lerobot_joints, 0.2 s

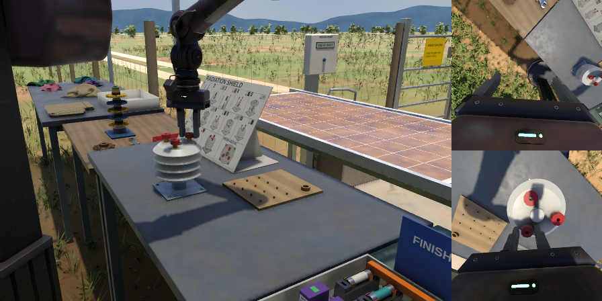R joints 98 40 -123 117 -62 -7 -17, 381 -162 164, 0 0 -100, 0 100 0, 32. L joints -25 136 32 104 -76 38 133, 461 317 444, 0 0 -100, 0 -100 0, 110. Torso joints 910. Base. Camera -511 -593 440, 89 32 -32, 34 -94 0
{"right_j1.pos": 97.6, "right_j2.pos": 40.5, "right_j3.pos": -122.6, "right_j4.pos": 117.1, "right_j5.pos": -62.5, "right_j6.pos": -7.2, "right_j7.pos": -17.0, "right_grip.pos": 29, "left_j1.pos": -25.3, "left_j2.pos": 136.0, "left_j3.pos": 32.1, "left_j4.pos": 104.5, "left_j5.pos": -75.8, "left_j6.pos": 38.5, "left_j7.pos": 132.5, "left_grip.pos": 100, "t1.pos": 909.7, "forward.pos": 0.0, "left.pos": 0.0, "turn_left.pos": 0.0}

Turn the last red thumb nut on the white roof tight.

{"right_j1.pos": 99.9, "right_j2.pos": 38.9, "right_j3.pos": -126.0, "right_j4.pos": 117.0, "right_j5.pos": -59.9, "right_j6.pos": -6.0, "right_j7.pos": -45.2, "right_grip.pos": 29, "left_j1.pos": -25.5, "left_j2.pos": 135.9, "left_j3.pos": 32.0, "left_j4.pos": 104.6, "left_j5.pos": -75.6, "left_j6.pos": 38.2, "left_j7.pos": 132.7, "left_grip.pos": 100, "t1.pos": 911.4, "forward.pos": 0.0, "left.pos": 0.0, "turn_left.pos": 0.0}
